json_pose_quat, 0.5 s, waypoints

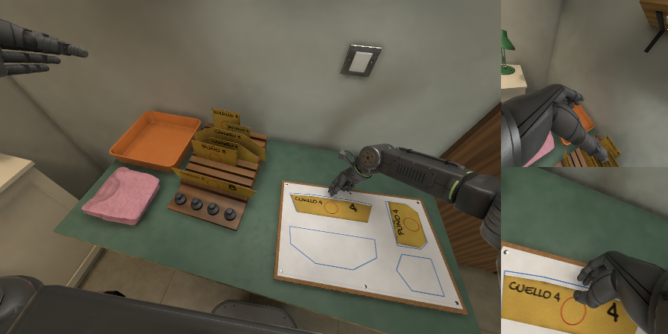R 536 -220 858, -50 42 -76, 75 -23 -62, 16, tips 12 25 104, 20 53 105, 5 54 106, -9 34 56, -18 33 50. L 402 325 1348, 77 -45 -46, -45 -89 11, 81, tips 13 10 103, 18 -89 104, 3 -89 105, -11 -90 102, -24 -88 86. Base. Camera 128 12 1471, 61 9 -79, 15 -99 0
{"right": {"position": [0.536, -0.220, 0.858], "rotation": [0.335, -0.778, -0.523, 0.095], "gripper": 0.016, "thumb": [0.012, 0.025, 0.104], "index": [0.020, 0.053, 0.105], "middle": [0.005, 0.054, 0.106], "ring": [-0.009, 0.034, 0.056], "little": [-0.018, 0.033, 0.050]}, "left": {"position": [0.402, 0.325, 1.348], "rotation": [0.166, 0.838, -0.172, 0.491], "gripper": 0.081, "thumb": [0.013, 0.010, 0.103], "index": [0.018, -0.089, 0.104], "middle": [0.003, -0.089, 0.105], "ring": [-0.011, -0.090, 0.102], "little": [-0.024, -0.088, 0.086]}, "base": [0.000, 0.000, 0.000]}

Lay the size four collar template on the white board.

{"right": {"position": [0.536, -0.222, 0.885], "rotation": [0.313, -0.764, -0.558, 0.086], "gripper": 0.015, "thumb": [0.012, 0.024, 0.104], "middle": [0.006, 0.053, 0.106], "ring": [-0.009, 0.034, 0.055]}}
